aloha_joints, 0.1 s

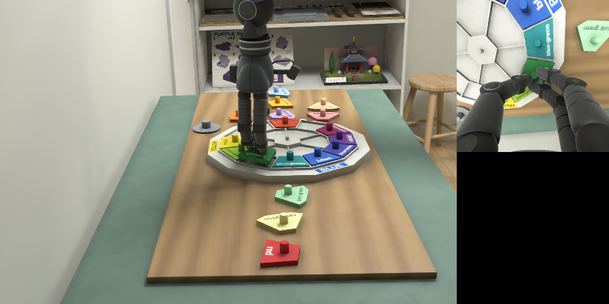R joints 122 15 -116 108 -64 23 81, 693 34 74, 1 0 -100, -17 98 0, 0, tips 0 -12 176, 15 15 179, -15 2 175. Torso joints 522. Base. Camera 264 1132 510, 38 -85 -36, -92 -39 -4
[2.123, 0.266, -2.031, 1.890, -1.119, 0.401, 1.418, 0.00, 0.000, -0.012, 0.176, 0.015, 0.015, 0.179, -0.015, 0.002, 0.175, 0.522, 0.000, 0.000, 0.000]

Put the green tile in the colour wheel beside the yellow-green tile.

[2.120, 0.267, -2.034, 1.889, -1.117, 0.399, 1.411, 0.00, 0.000, -0.002, 0.172, 0.015, 0.001, 0.173, -0.015, -0.001, 0.174, 0.522, 0.000, 0.000, 0.000]
